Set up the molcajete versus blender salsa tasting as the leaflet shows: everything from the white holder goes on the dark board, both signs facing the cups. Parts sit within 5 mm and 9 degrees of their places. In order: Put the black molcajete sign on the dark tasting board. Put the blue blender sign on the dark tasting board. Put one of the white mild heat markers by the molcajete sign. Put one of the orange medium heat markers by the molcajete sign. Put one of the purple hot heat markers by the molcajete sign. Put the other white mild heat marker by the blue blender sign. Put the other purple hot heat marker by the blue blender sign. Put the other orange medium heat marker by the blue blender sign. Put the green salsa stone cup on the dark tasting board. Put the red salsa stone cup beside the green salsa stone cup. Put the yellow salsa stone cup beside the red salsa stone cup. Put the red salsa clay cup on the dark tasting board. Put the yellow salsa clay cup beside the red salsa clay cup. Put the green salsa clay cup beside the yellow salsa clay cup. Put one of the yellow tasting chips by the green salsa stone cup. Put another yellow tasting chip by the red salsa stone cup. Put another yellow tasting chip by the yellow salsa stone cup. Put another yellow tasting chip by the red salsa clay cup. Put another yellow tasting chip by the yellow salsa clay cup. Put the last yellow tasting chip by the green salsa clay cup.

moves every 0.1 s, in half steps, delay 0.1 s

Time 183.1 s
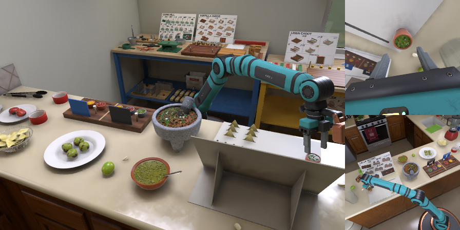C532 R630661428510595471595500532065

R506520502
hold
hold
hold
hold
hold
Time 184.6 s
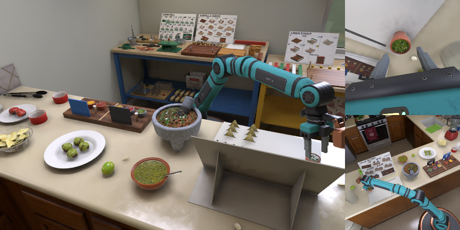C532 R630665428510595471595500532065

R496538505
R499542504
R500536503
R500522503
hold
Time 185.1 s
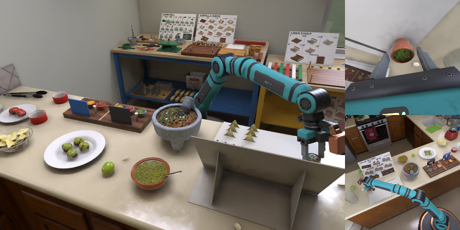C532 R630672429510595471595500532065

hold
hold
hold
R500496503500500500460
R500496503500500500460
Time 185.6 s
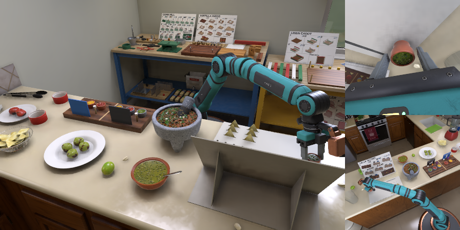C532 R630674429510595471595500532062

R500496503500500500460
R499496504500500500490
R499490504500500500490
R500476503500500500490
R495454503
R486428507
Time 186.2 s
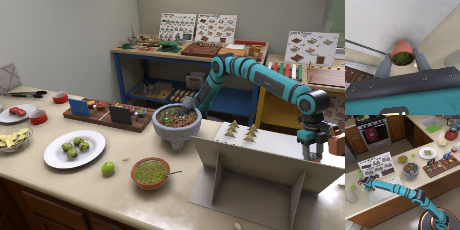C532 R630672429510595472595500532050

R462412517
R430406527
R400416538
R380428545
R372442549
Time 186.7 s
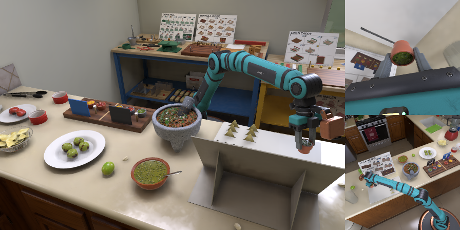C532 R618656433510595472595499532050

R368450551
R367456552
R365460554
R365462554
R364466555
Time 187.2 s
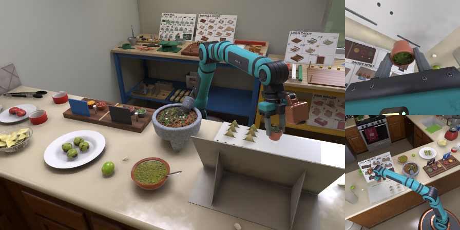C532 R591647443510595471595499533050

R366468556
R364470558
R364472558
R364474558
R366476559
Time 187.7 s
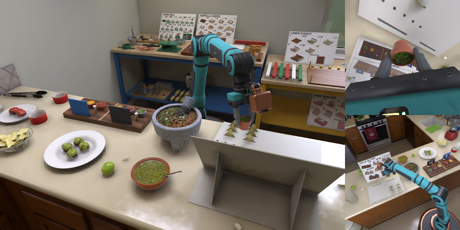C532 R563642454510595471595499533050

R364478561
R363478562
R363480562
R366482562
R366484562
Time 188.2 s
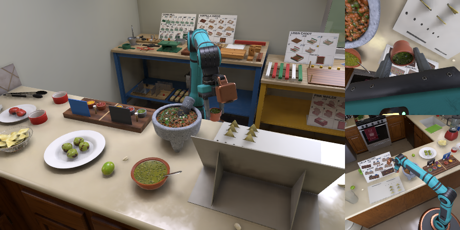C532 R535638465511595471595499533050

R366486565
R366488565
R365490566
R365492566
R366494568
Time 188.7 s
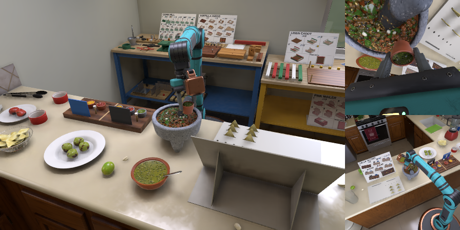C532 R508636478511595471595499533050

R366496568
R366500568
R368502569
R368504569
R368506569
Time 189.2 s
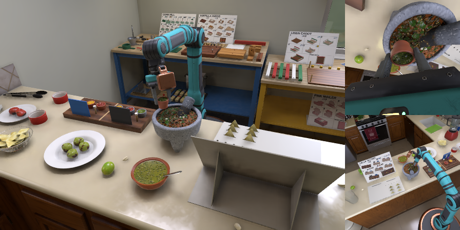C532 R481636491511595471595499533050

R367508570
R368510572
R368512572
R370512573
R371512572
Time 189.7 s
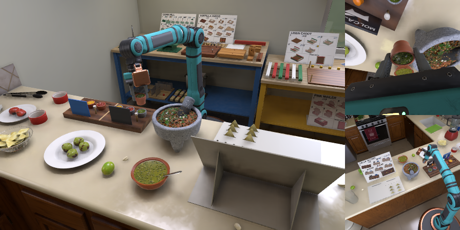C532 R454638505510595471595499533050

R371512572
R370514573
R371514574
R371514574
R371514574
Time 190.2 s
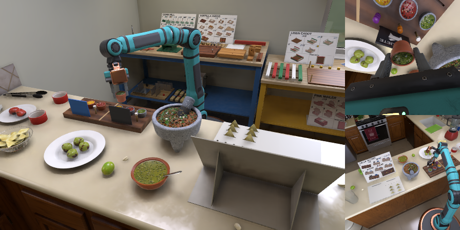C532 R427641520511595471595499533050

R373514576
R373514576
R374516577
R374518577
R376520578
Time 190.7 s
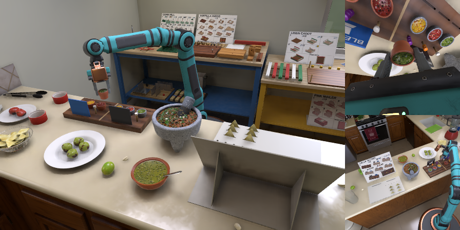C532 R401645535510595471595500533050

R376522578
R376526578
R377530577
R381540575
R387550575
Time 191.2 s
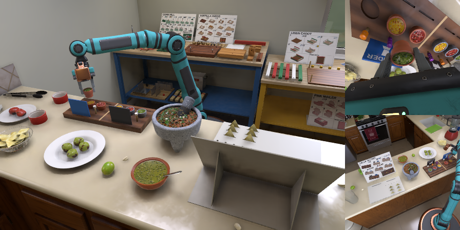C532 R376650551510595471595500533050

R402562566
R425572552
R453572534
R477562517
R492542506
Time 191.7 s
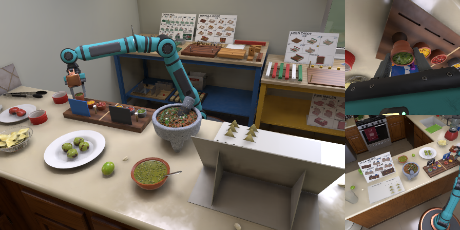C532 R358664562510595471595499533050

hold
R502506501
hold
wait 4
R504496498
R505496497
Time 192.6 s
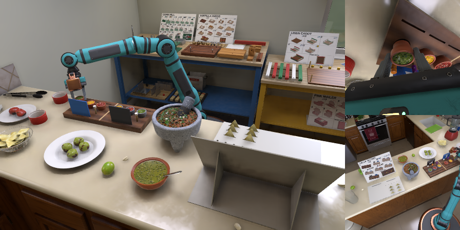C532 R358668563510595472595500532050

hold
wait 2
R503498500
R503500500
R504504498
R504508498
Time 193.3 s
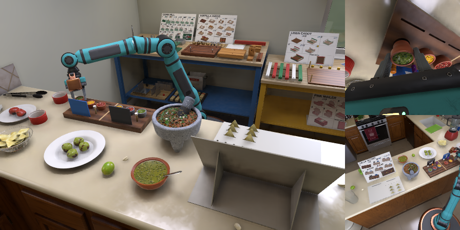C532 R358668562510595472595500532050

R503510500
R503510500
R502510501
R504512501
R504512501
